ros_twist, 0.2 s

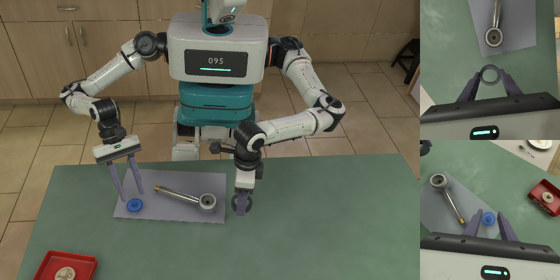R 516 -222 72, 48 31 -82, 55 -84 0, 45. L 533 102 88, 0 0 -100, -100 6 0, 59. Base. Camera 1171 42 926, -73 -4 -69, -7 100 1

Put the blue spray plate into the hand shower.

right_twist: {linear: {x: 0.005, y: 0.003, z: -0.055}, angular: {x: 0.00, y: 0.00, z: 0.00}}
right_gripper: {position: 0.042}
left_twist: {linear: {x: 0.000, y: 0.000, z: 0.000}, angular: {x: 0.00, y: 0.00, z: 0.00}}
left_gripper: {position: 0.049}
cmd_vel: {linear: {x: 0.000, y: 0.000}, angular: {z: 0.00}}
